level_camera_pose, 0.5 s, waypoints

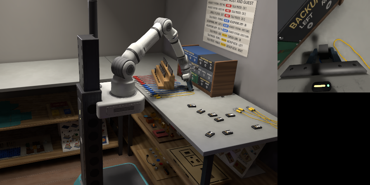R 416 777 2037, 33 94 -13, -35 0 -94, 44. Base. Camera 796, 1 38 93, 100 -3 0
R604694759533594487465500406044 B500500500

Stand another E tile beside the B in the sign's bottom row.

R604695759533594487465500406022
